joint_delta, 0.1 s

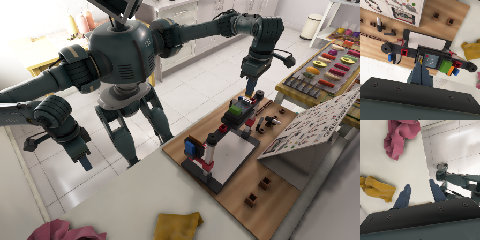R joints 110 82 -93 119 100 -103 -52, 350 -370 1017, 0 0 -100, -100 0 0, 48. L joints 112 24 -90 62 103 -106 -136, 558 171 1126, 2 0 -100, 8 -100 0, 1. Torso joints 361. Base. Camera 803 -380 1544, -52 47 -71, 67 74 0

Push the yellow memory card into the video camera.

L498502500504499503502501 B500500500
